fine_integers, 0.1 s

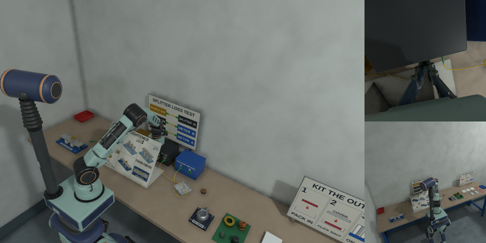R 552 -41 867, 1 1 -100, -2 -100 -1, 9. Base. Camera -498 -798 1977, 74 41 -53, 52 -85 8
55218,-4107,86696,-31357,312,-168,865,0,0,0

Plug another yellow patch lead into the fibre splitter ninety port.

55978,-4145,86596,-31368,312,-479,0,0,7,0
